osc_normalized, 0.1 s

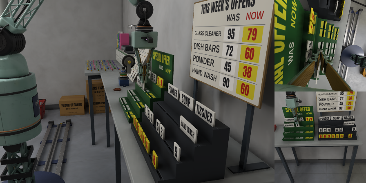R 715 -176 1001, -1 0 -100, -100 1 1, 4. Camera 430 -1290 1245, 21 94 -26, 98 -22 0

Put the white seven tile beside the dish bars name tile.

[0.000, 0.000, -0.015, 0.000, 0.000, 0.000, 1.00]
